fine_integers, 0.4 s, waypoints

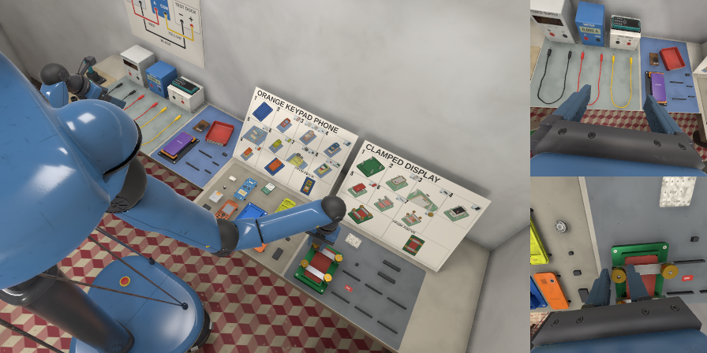R 460 -545 858, 0 0 -100, 10 -100 0, 31. L 452 329 1029, 64 -7 -77, -11 -99 0, 94. Base. Camera -91 -599 1879, 54 27 -80, 54 -84 8
45989,-54451,85820,-31343,-1566,21,3148,45198,32856,102864,29104,-1584,10613,9400,0,0,0

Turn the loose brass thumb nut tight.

45893,-54442,85808,-27320,-15473,47,3148,45187,32864,102863,29104,-1583,10614,9400,0,38,2
